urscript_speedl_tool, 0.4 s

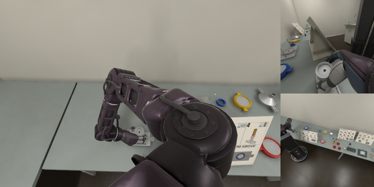R -8 680 258, 45 71 54, 77 0 -64, 62, tips 13 2 105, 20 77 106, 6 77 105, -9 34 55, -18 33 50. Base. Head -52 53. Camera 1643, 0 80 60, 100 0 0

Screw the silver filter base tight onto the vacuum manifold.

speedl(in_tool([-0.001, 0.000, 0.001, 0.00, 0.00, 0.00]), a=5)
rq_move(86)
set_thumb([0.001, 0.010, 0.000])
set_index([0.000, -0.011, 0.000])
set_middle([0.000, -0.016, 0.000])
set_ring([0.000, 0.000, 0.000])
set_little([0.000, 0.000, 0.000])
set_base([0.000, 0.000, 0.000])
set_head([0.00, 0.00])
